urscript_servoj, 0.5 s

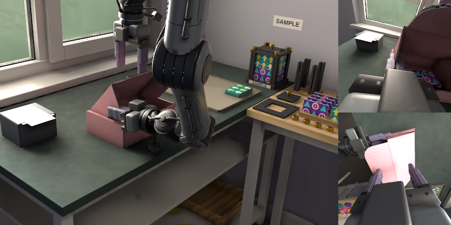R joints 74 4 -104 81 -72 -13 77, 418 22 968, 0 0 -100, 100 0 0, 75. L joints 1 7 -72 52 71 5 44, 410 101 851, 99 2 -10, 2 -100 2, 6. Torso joints 683. Base. Camera -388 849 1330, 57 -72 -40, -77 -64 4
servoj([1.2904, 0.0754, -1.8206, 1.4185, -1.2615, -0.2354, 1.3447]) # right
rq_move(51) # right
servoj([0.0222, 0.1228, -1.2525, 0.9099, 1.2458, 0.0867, 0.7733]) # left
rq_move(238) # left
set_torso([0.683])
set_base([0.000, 0.000, 0.0000])

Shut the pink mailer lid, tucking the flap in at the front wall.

servoj([1.2243, 0.0494, -1.8785, 1.3139, -1.1672, -0.2549, 1.2700]) # right
servoj([0.0237, 0.1239, -1.2527, 0.9153, 1.2449, 0.0842, 0.7702]) # left
rq_move(254) # left
set_base([0.000, 0.000, 0.0001])
